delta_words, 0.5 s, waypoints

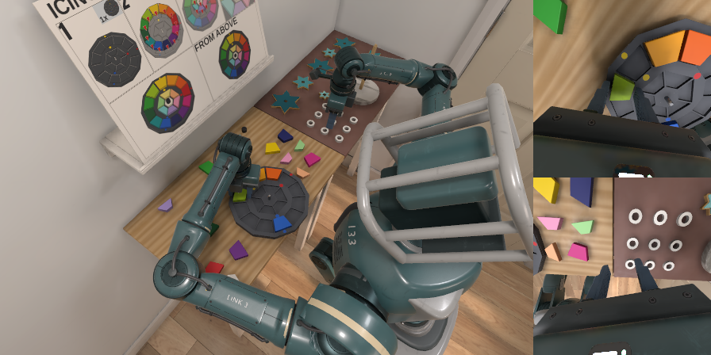R 218 722 684, -1 100 0, 34 0 94, 43. L -59 786 455, 0 100 1, 99 0 -13, 43. Base. Camera 819, 2 84 54, 100 -2 0

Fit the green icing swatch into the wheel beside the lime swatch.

L left 41 up 10 away 42 ccw 26 open 7
